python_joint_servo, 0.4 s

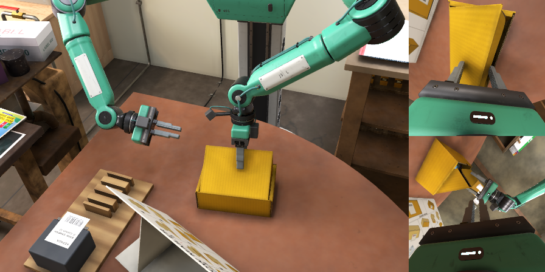R joints 84 41 -131 85 -154 -55 73, 570 -122 186, -5 99 -14, -83 4 55, 12. L joints 94 19 -126 101 68 -57 8, 574 76 125, 26 3 -96, -96 -9 -27, 59. Torso joints 703. Base. Camera 1429 283 1011, -70 -26 -67, -29 96 -7
right.servo_j([1.472, 0.714, -2.285, 1.478, -2.683, -0.955, 1.280])
right.gripper.move(0.012)
left.servo_j([1.640, 0.339, -2.195, 1.771, 1.183, -0.989, 0.141])
left.gripper.move(0.059)
torso.move(0.703)
base.move(0.000, 0.000, 0.000)

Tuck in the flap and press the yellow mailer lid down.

right.servo_j([1.341, 0.842, -2.147, 1.492, -2.357, -0.823, 1.300])
right.gripper.move(0.028)
left.servo_j([1.595, 0.342, -2.194, 1.818, 0.986, -1.040, 0.281])
torso.move(0.702)
